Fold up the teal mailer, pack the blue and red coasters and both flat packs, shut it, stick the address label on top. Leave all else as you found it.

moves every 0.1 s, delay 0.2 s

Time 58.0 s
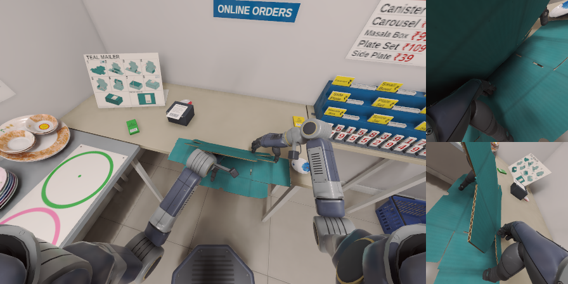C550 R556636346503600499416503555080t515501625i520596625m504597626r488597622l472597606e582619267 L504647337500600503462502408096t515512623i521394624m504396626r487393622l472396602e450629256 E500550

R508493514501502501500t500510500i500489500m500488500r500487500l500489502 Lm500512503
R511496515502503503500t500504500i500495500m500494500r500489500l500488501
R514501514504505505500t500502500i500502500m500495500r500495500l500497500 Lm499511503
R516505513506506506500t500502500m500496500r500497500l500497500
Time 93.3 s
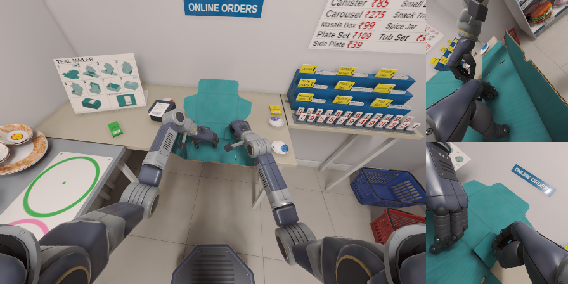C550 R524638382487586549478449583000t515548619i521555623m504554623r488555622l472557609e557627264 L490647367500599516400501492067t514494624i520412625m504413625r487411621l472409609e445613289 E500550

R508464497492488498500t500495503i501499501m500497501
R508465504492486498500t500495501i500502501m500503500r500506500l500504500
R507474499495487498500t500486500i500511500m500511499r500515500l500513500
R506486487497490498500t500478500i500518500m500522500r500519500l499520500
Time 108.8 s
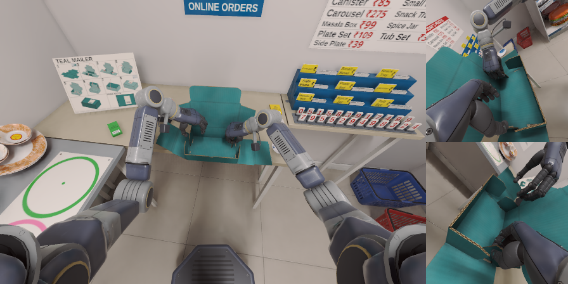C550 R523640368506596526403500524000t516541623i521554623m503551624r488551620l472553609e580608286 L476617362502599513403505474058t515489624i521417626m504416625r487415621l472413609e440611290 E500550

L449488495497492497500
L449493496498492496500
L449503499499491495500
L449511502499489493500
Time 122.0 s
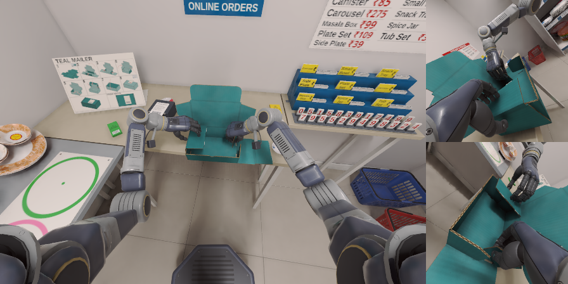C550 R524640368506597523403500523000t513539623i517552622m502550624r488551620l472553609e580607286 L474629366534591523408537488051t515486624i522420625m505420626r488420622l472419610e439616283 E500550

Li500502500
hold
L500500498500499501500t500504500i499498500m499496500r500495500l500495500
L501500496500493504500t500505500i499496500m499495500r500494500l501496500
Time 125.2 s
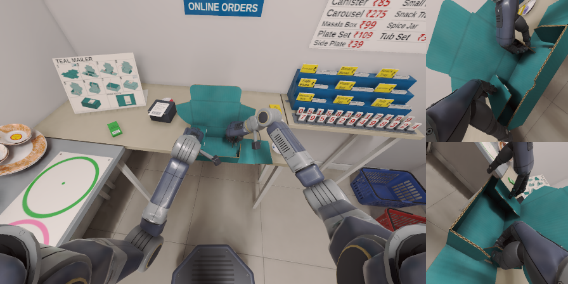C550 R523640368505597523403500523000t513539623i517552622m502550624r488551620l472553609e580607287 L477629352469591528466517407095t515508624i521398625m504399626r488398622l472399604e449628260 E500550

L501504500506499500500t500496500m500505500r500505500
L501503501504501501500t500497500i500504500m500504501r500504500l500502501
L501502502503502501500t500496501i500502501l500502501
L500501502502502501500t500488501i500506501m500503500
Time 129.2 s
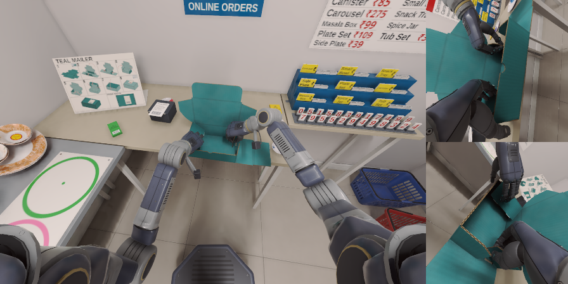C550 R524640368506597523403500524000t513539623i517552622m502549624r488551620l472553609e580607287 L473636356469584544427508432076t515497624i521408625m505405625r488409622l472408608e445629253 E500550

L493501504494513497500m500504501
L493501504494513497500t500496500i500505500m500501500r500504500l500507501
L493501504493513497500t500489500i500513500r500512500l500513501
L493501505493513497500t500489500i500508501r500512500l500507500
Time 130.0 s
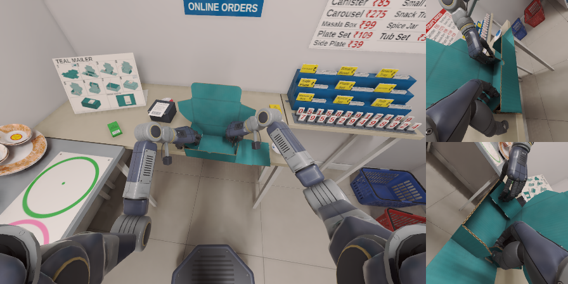C550 R523640368506597524403500524000t513539623i517552622m502550624r488551620l472553609e580607287 L470637360493594534406505467062t515489625i521416626m504407625r488415622l472416609e440625269 E500550

L502501510493512500500t500495500i500505500m500505500r500501500l500504500
L502500510493512500500t500495500i499505500m500505500l500504500
L502500509494510501500t500495500i499505500m500504500r500501500l500504500
L503500508495508501500t500496499i499506500m500504500l500504500
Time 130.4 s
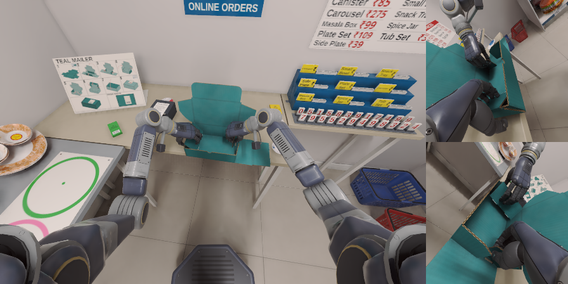C550 R524640368506597524403500524000t513539623i517552622m502550624r488551620l472553609e580607286 L471637365500597524401503486053t515484625i521419625m504413625r488416622l472417609e437618281 E500550

L504501508495507502500t500496499i500506500m500504500r500501500l500504500
L503500507496506502500t500496499i500506499m500504499l500504500
L501500504497504501500i500505499m500504499r500501500l500503500
Lt499505501i500498500m500505500r500506500l500498500
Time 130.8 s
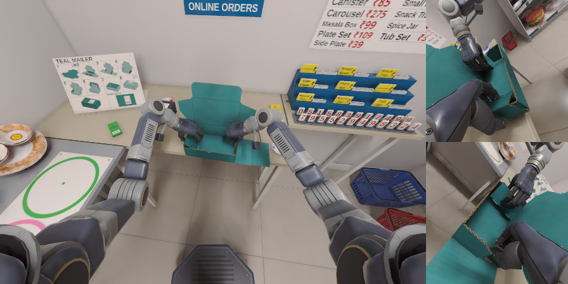C550 R524640368506597524403500524000t513539623i517552622m502550624r488551620l472553609e580607286 L472638368501599517400501497044t515479624i521424626m504417625r488417622l472422609e437610291 E500550

Lt499506501
Lt499506501
Lt500496500m500499500r500503500l501505500
L497502501500501500500r500505500
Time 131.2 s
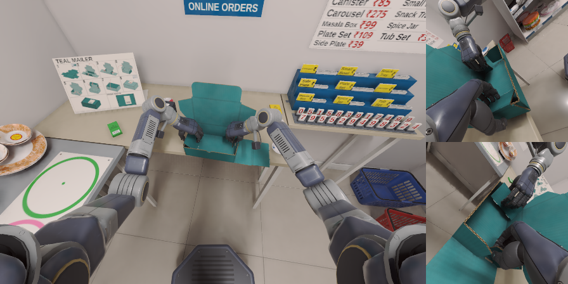C550 R524640368506597523403500524000t513539623i517552622m502550624r488551620l472553609e580607286 L473638369501599514400500501045t515483625i521423625m504422625r488422622l472422609e437607293 E500550

L493503502499503500500t500494499r500505500l500505500
L492503503498504501500t500495500r499500500l500505500
L492504503498503502500t500496500r500501500l500505500
L493505502497502502500t500496500r500501500l500505500
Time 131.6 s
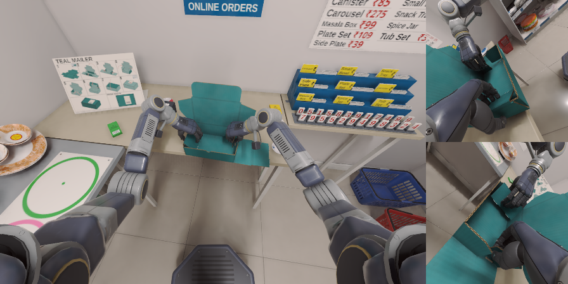C550 R523640368505597523403500524000t513539623i517552622m502550624r488551620l472553609e580607286 L472638369501599513400501503042t515479624i521422625m504421625r488424622l473427609e437606294 E500550

L493505502496502503500t500496500i500501500m500500501r500501500l500505500
L494506502496502503500t500496500i500501500m500500501r500501500l500500499
L495508502496502502500t500496500m500501500l500499500
L497509502496503501500t500496500i500501500m500501500r500501500
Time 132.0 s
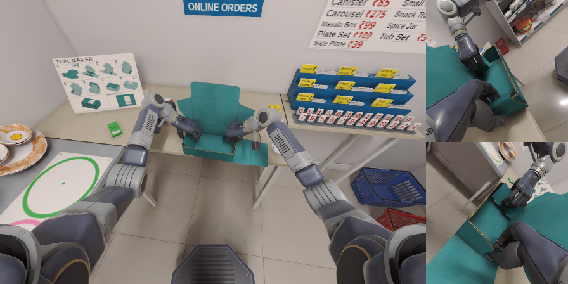C550 R523640368505597524403500523000t512539623i517552622m502550624r488551620l472553609e579607287 L469639371499600509400498509038t515473624i521421625m504420626r487423622l473432609e437602298 E500550

L498510502495504500500r500501500
L498511502495504500500t500496499i500503500m500502500l500493500
L498511502495503501500t500494498i500505500
L498509501497502501500
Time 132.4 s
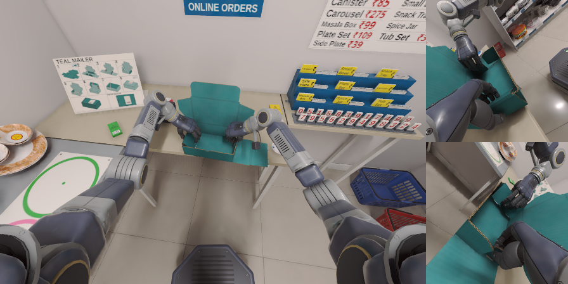C550 R523640368505597524403500523000t512539623i517552622m502550624r488551620l472553609e579607287 L470640372501600504401500515036t515471625i521420625m504419625r487422622l473430609e438597302 E500550

L497509500499500500500m500503500
L496509499499499500500
L495508499499499500500
L495508500499500500500
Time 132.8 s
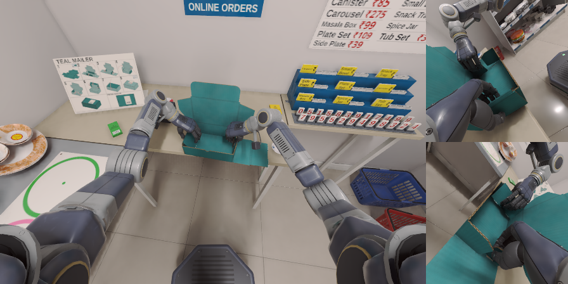C550 R523640369505597524403500523000t512539623i517552622m502550624r488551620l472553609e579607287 L470641372503600501402503518035t516470624i522420625m504419625r487421622l473424609e439592306 E500550

hold
L496508499499499501500
L496508499499499501500
hold
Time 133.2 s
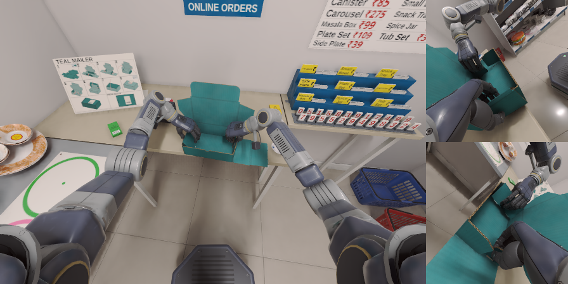C550 R523640368505597524403500523000t512539623i517552622m502550624r488551620l472553609e579607287 L469641373506600500402506518035t516469624i522419626m504419625r487421622l473424609e438591306 E500550

L496508500499499501500
hold
L495507499500500501500
L495507499500500501500
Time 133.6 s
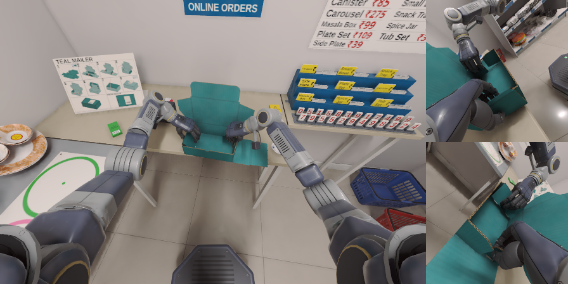C550 R523640368505597524403500523000t512539623i517552622m502550624r488551620l472553609e579607287 L469641373507600500402507518035t516469624i522419626m504419625r487421622l473424609e438591306 E500550

L495507500499499501500t499497499m500504499
hold
L496507499
hold
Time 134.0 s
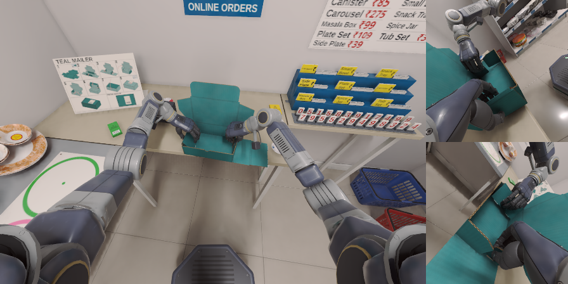C550 R523640368505597524403500523000t512539623i517552622m502550625r488551620l472553609e579607287 L469641373509600499402509518035t515468624i522419626m504418625r487420622l473424609e438590306 E500550

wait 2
L496507499500499501500
Rt502521492i503486493
L496506499499500501500
L496506499499500501500
Lt500498500i499507499
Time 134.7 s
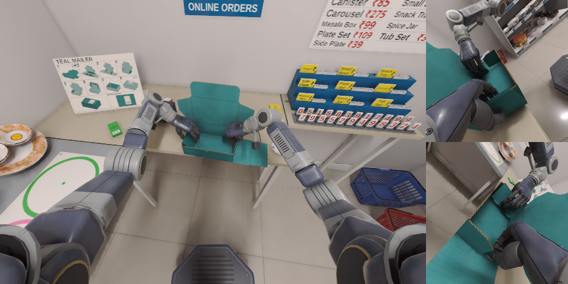C550 R523640368505597524403500523000t512539623i517552622m502550624r488551620l472553609e579607287 L469641373509600500402509518035t515468623i522419626m504418625r487420622l473424609e438591306 E500550

hold
hold
L496506499499499501500
L495506499
L495506499500499500500
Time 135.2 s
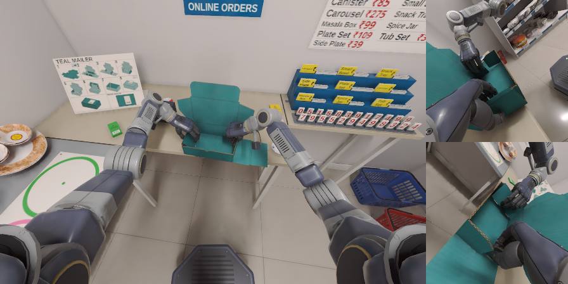C550 R523640368505597524403500523000t512539624i517552622m502550624r488551620l472553609e579607287 L469641372510599499402510518035t515469624i521419625m504418625r487420622l473424609e438590306 E500550

L495506499t501498500
Li500506500
hold
Lt501498499
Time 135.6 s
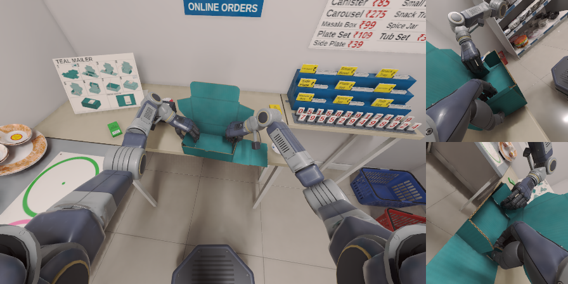C550 R523640368505597523403500523000t512539624i517552622m502550625r488552620l472553609e579607287 L468641373512599499402512518035t515469624i521419625m504419625r487420622l473424609e437590306 E500550

hold
Rt503523490i503485492m503488493 L496505499i499505500m500503500r500502500
L498502498501498503500t500499500i500502500m500501500r500501500
Rt503524490m502486492r500499500 L500499497503496505500t500501501i500499500m500499500r500499500l500499500
Rm500484490 L502497496505495505500t500502500i500498500m500498500r500498500l500497500
R499502499t501518493i502488494m500488493 L504494496505496505500t500502500i500497500m500498500r500498500
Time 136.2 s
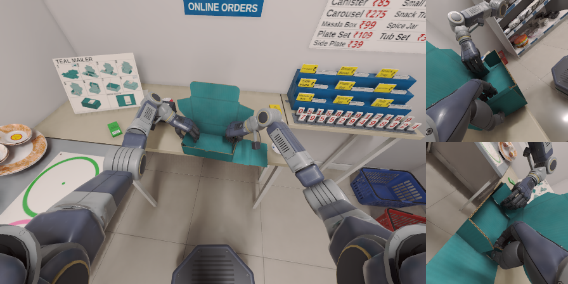C550 R523640368505597524403500523000t513539624i517551622m505551625r488552620l472553609e579607286 L468641372511599500402510517035t515469624i521419625m504418625r487420622l473424609e437592305 E500550

R500500499499503501500t500506498i501496499m500496498r500501500 L505493496505496505500
R500499500498507501500t500499500i500501500m501501500l500501500 L505493496505496504500
R501496502496512501500t500498500i500502500m501502500r500503500l500503500 L503495497
R501494503496515502500t500497500i499503500m501503500r500504500l500504500 Lr500501500
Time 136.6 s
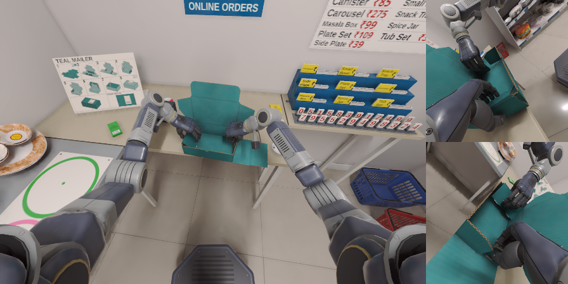C550 R523640368505597523403500525000t513538624i518552622m503551625r488551620l472553609e580607286 L470639371503600508401502511043t514473624i521416625m504415625r487417622l473421609e437600299 E500550

R501494503496515502500t500497500i499504500m501504500r500505500l500505500 Lt501497500i500501500r500503500
R501494502496514501500t501487500i500515502m501517500r500512501l500517500 Lr500504500
R502492500497508501500t501484500i500520503m500522501r500517501l500518500 Lt501496499
R503490499499503501500t501498500i501507502m499505500r500506501l500506500 Lr500503500
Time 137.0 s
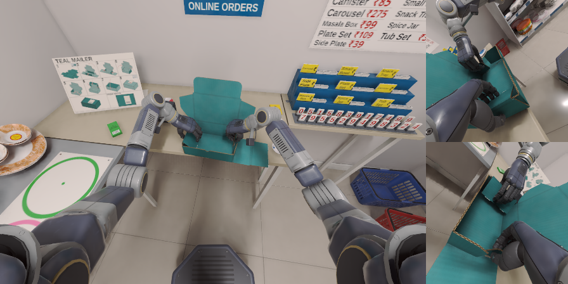C550 R524638369507599515410500544005t513534624i517554622m505555625r488556620l472557609e579607286 L470638371501599511400500509044t514474625i521415625m504415625r487418622l473421609e437602297 E500550

R504485500500503501500t501496500i503508501m499504499r500508500l500506499e505493504 Lt501496499r500503500
R504478500499506502500t501489500i503514501m500509499r500512500l501510499 Lt501496499r500504500
R503470500499511503500t501479500i502524500m500516500r500517501l499521499 Li500502500
R502467500500516504500t500475500i501526500m500520501r500520501l500523496 Lt500496499m500501500
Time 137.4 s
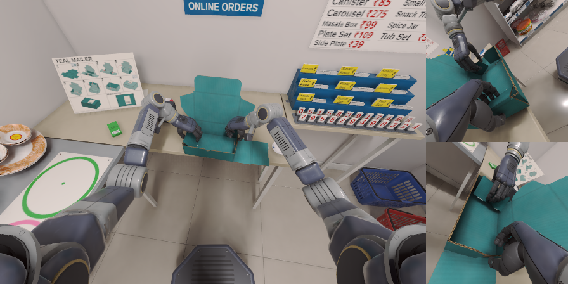C550 R525633369507599512415500553029t514525624i519569625m504569625r488569621l472571610e580606287 L471638371501599511400500509043t515473624i521415625m504415625r487420622l473421609e437602297 E500550

R500478498500518503500t500476499i500519499m500523500r500526500l500520493 Lt500496499m500503500
R498492494500518502500m500520500r500520499l501512494 Lm500505500
R497499492501517502500t500492498i500505499l500507496 Lm500505500r501503499
R497499492501517502500t500497499 Lt499496499m500505500
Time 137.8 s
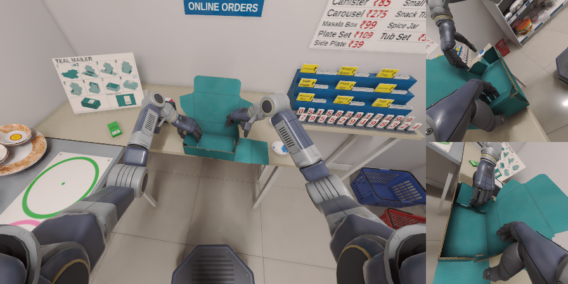C550 R526621370504599510429496570086t515496625i521600625m504594626r488596623l472597606e580604288 L471638371501599511400500509041t516472624i521416625m504416625r487421622l473421609e437602297 E500550

R497499493500518502500 Lt499495499i500499500
R497499493500518502500 Li500499500m500505499
R498499492501518502500e495505498 Li500501500
R498499492501517502500 Li500504500m500505499r500501500
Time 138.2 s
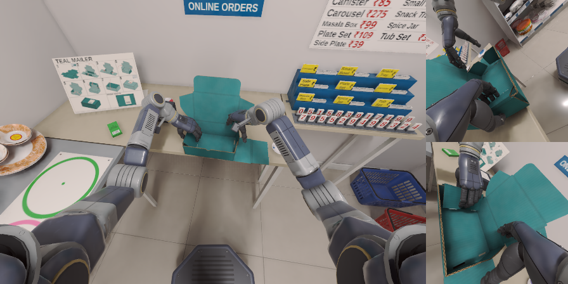C550 R525621367503600509451494587096t515488623i521605624m504606626r488606622l472604602e578609285 L471638371501599511400500509040t515473624i521417625m504419626r488423621l473421609e437602298 E500550

R498499493501517502500 Li500506500m500505499
R497499493500518502500 Li500505500r499501500
R497499492500518501500 Lt500494499i500505500m500505499r499500500
R497499492501518501500 Li500505500r500499500
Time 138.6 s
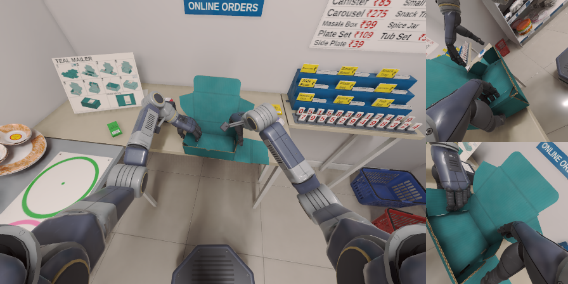C550 R524621364503599510476491597096t515488623i521605624m504606626r488606622l472604602e575611284 L471638371501599511400501509038t515473624i521419625m504420625r488423621l473421609e437602298 E500550

R497499492501517502500
R498498492500517502500 Li500505499m501504499
R498498493500518502500
R498499494501517501500 Lt500493498
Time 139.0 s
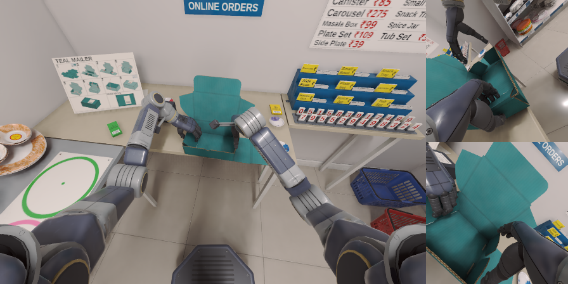C550 R523620361503599510504490599096t515488623i521605624m504606626r488606622l472604602e571613284 L471638371502599511400501509037t515473624i521421626m504421625r487423621l473421609e437602298 E500550

R499499496501510501500 Li500505500
Lt500492498
R500500498 Lm500503500
hold
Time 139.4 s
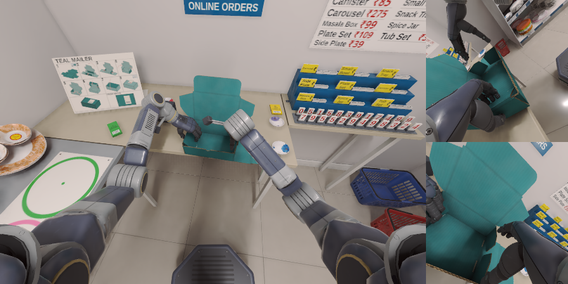C550 R522620359502599510527490596096t515488623i521605624m504606626r488606622l472604602e566613286 L471638371502599511400501509036t515473624i522422625m504422625r488422621l473421609e437602298 E500550

hold
Lt500492498i499505499
R500499499
R501498498 Lt500491498m499502500
R501498497
R501499498
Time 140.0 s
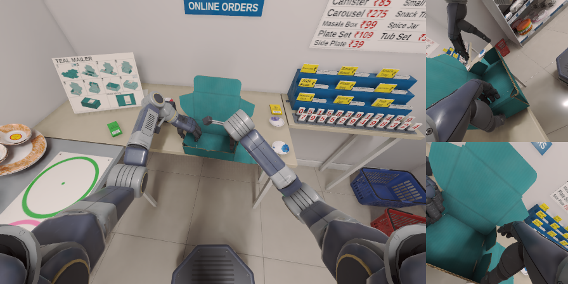C550 R522620358502599510526490596096t515488623i521605624m504606626r488606622l472604602e566613286 L471638371502599511400501509035t515473624i521423625m504422625r488422621l473421609e437602298 E500550

Lm500501500
Lt501491498
hold
Lt501491498
hold
Li501505500
Lt501491498
Lm500501499
Lt501491498i500506499
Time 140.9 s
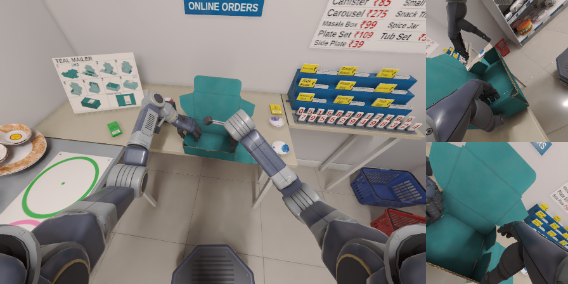C550 R522620358502599510526490596096t515488623i521605624m504606626r488606622l472604602e566613285 L471638371502599511400501509035t515472624i522423626m504422625r488422621l473421609e437602298 E500550

hold
Ri500501499
Rt500495498i500507497m500504498r500502499
Rt499487494i500515492m500512494r500507496l500503498 Lm501501500
Rt499482489i500518488m500517489r500513492l499510493 Li499507499
Rt500482487i500516488m500516488r500515490l499514489
Rt499490490i500511490r500515488l498514488
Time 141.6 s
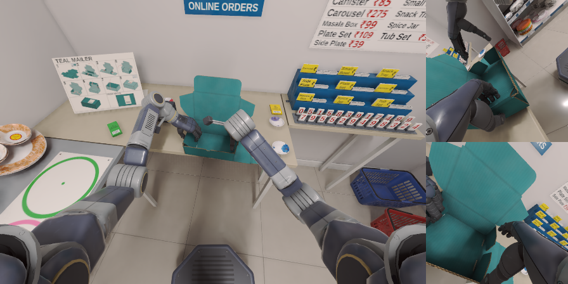C550 R522620358502599510526490596096t515482621i521613621m504611623r488609620l472605602e566613285 L471638371502599510400501509035t515472624i522423625m504422624r488422621l473421609e437602298 E500550

Rt501496495m500508493r500510492l499508492 Li500507500m500501501
Rt501498498r500507494l499504495
Rt501499498l499504495 Lt501492498
Rt500499499l499504495 Lm499500500
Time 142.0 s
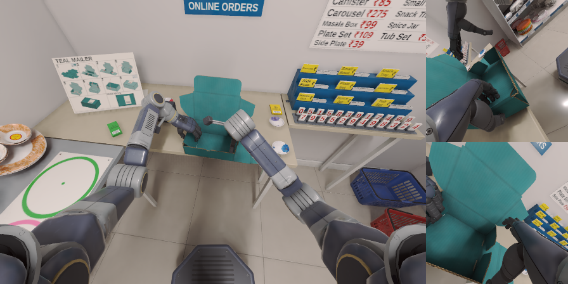C550 R522620358502599510526490596096t514465608i521629607m504628611r488627607l470620589e566613285 L471638371502599510400501509035t515472624i521423625m505421625r488422621l473421609e437602298 E500550

Rl499504496 Lt501492499i499507499
hold
hold
hold
